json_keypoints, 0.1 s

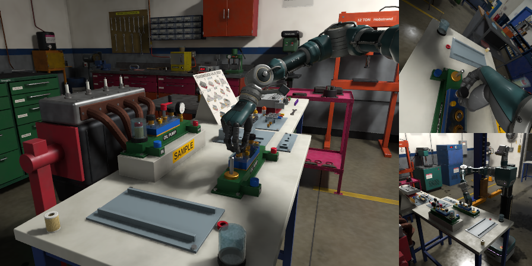R 504 -134 106, 0 0 -100, 36 93 0, 23, tips 14 25 125, 24 63 125, 6 63 125, -10 43 56, -22 42 51. Base. Camera 268 651 392, 41 -87 -28, -91 -42 -1
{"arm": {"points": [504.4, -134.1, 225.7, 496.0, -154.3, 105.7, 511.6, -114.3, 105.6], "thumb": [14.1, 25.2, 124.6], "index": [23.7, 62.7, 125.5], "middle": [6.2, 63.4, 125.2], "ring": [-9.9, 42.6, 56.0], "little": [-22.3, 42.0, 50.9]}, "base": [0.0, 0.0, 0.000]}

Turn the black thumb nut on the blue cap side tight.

{"arm": {"points": [504.3, -134.7, 224.9, 497.2, -156.2, 104.9, 509.9, -113.2, 104.8], "thumb": [14.2, 25.0, 124.3], "index": [23.8, 64.2, 125.4], "middle": [6.2, 66.0, 125.2], "ring": [-10.2, 42.7, 55.8], "little": [-21.6, 41.9, 50.8]}}
